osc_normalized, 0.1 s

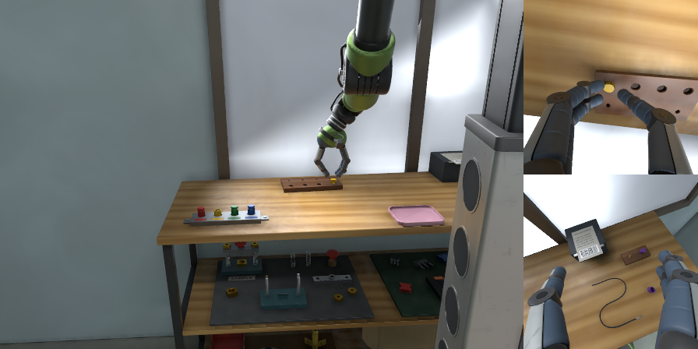R 606 -175 203, 71 -6 -71, -9 -100 0, 126, tips 0 -75 146, 12 74 147, -12 74 147. L 624 300 55, 1 -5 -100, -23 97 -5, 19, tips 0 18 145, 12 -17 147, -12 -17 147. Base. Camera -615 285 494, 92 18 -34, 18 -98 -3

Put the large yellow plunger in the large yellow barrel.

[0.000, 0.000, 0.000, 0.000, 0.000, 0.000, -1.00, 0.000, 0.000, 0.000, 0.000, 0.000, 0.000, 0.000, 0.000, 0.000, 0.000, 0.000, 0.000, 0.000, 0.000, 0.000, 0.69, 0.000, 0.000, 0.000, 0.000, 0.000, 0.000, 0.000, 0.000, 0.000, 0.000, 0.000, 0.000]
